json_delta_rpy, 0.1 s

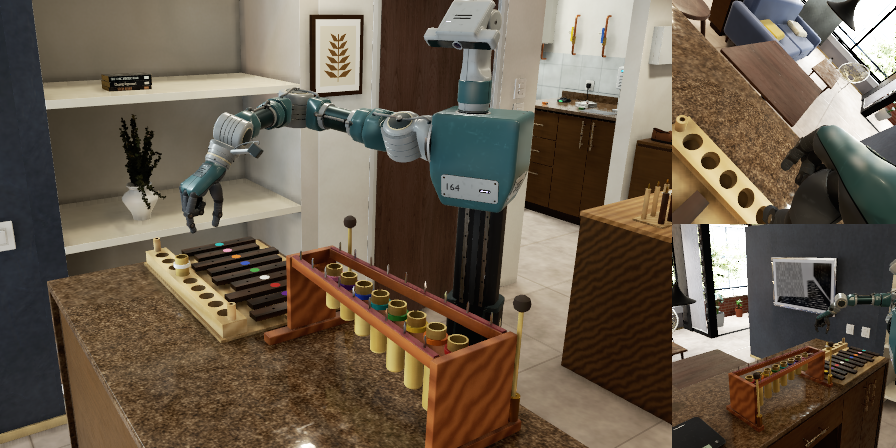R 445 -487 197, -1 0 -100, 97 -26 0, 27, tips 15 17 124, 15 76 125, 6 44 74, -10 40 66, -21 39 59. Base. Camera 1519 431 663, -83 -45 -32, -48 88 1

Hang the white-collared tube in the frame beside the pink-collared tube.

{"arm": {"position": {"x": -7.6, "y": -23.4, "z": -8.9}, "rotation": {"roll": -0.1, "pitch": -0.3, "yaw": -1.0}}}
